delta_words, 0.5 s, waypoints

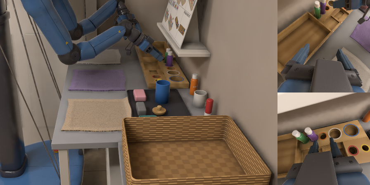R 126 532 1580, 78 62 5, 6 0 -100, 40. L -11 497 1825, 41 74 -53, -79 0 -61, 94. Base. Camera 624, 2 42 91, 100 -4 0

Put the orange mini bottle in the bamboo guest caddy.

R right 28 up 2 near 141 cw 7 open 2 L right 0 B500500500
